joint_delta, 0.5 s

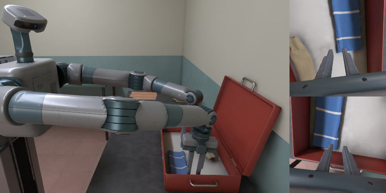R joints 91 12 -110 51 -73 79 -53, 758 -117 66, -9 1 -100, 100 0 -9, 28. L joints 83 10 -90 49 -90 88 -51, 757 95 65, -10 -1 -100, -100 0 10, 27. Torso joints 676. Base. Camera 595 -805 625, -5 95 -31, 100 5 -1

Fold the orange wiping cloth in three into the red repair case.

R603583484739485467643528 L557594511750494514656530 B500500500
